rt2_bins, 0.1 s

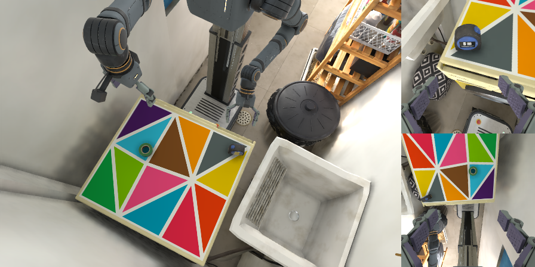R 607 8 475, 0 0 -100, 0 -100 0, 106. L 349 290 60, 63 26 -73, 38 -93 0, 106. Camera 808 333 1090, -30 -16 -94, -51 86 1

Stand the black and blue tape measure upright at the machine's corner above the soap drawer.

0 128 128 128 128 128 128 0 128 129 127 128 128 128 0
